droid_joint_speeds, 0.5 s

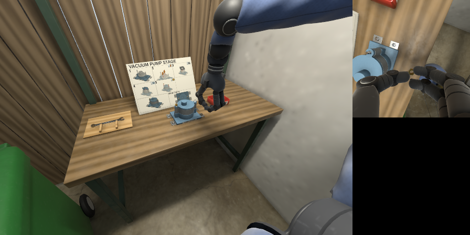R joints 142 48 -126 127 -75 29 -44, 592 -283 125, 1 2 -100, -90 -44 -1, 2, tips 0 -15 159, 15 13 161, -15 6 157. Torso joints 497. Base. Head -13 39. Camera 137 -25 473, 76 -17 -63, -22 -98 0

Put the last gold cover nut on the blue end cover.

[-0.09, -0.23, -0.05, -0.41, 0.05, 0.07, -0.81, 1.00, 0.000, 0.000, 0.000, 0.000, 0.000, 0.000, 0.000, 0.000, 0.000, -0.001, 0.000, 0.000, 0.000, 0.00, 0.00]
